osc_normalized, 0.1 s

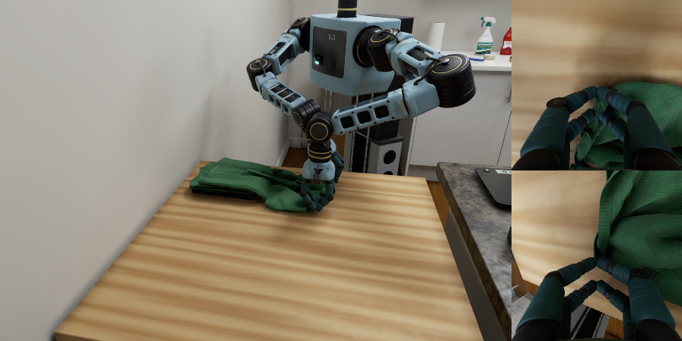R 214 226 876, -33 24 -91, 74 -53 -41, 0, tips 19 -7 129, 19 7 129, -19 5 128, -19 -6 128. L 342 341 875, 0 0 -100, 81 -58 1, 0, tips 18 7 131, 19 -6 131, -19 -9 130, -19 9 130. Base. Camera 860 1154 1425, -35 -84 -43, -92 39 -2

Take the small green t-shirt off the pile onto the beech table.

[0.000, 0.000, 0.000, 0.000, 0.000, 0.000, 1.00, 0.000, -0.012, 0.008, 0.000, 0.007, 0.006, 0.000, 0.007, 0.007, 0.000, -0.012, 0.007, 0.000, 0.000, 0.000, 0.000, 0.000, 0.000, 0.92, 0.000, 0.000, 0.000, 0.000, 0.000, 0.000, 0.000, 0.000, 0.000, 0.000, 0.000, 0.000, 0.000, 0.000, 0.000]
